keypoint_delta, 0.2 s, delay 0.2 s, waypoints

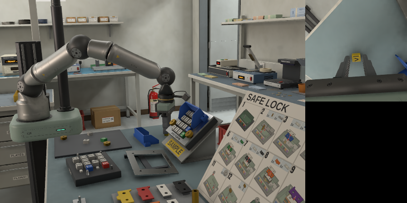R 46 404 1283, 0 100 0, -31 0 -95, 30. Base. Camera 428, -1 21 98, 100 3 0

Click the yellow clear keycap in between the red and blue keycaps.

R500502500493500479506500519 B500500500
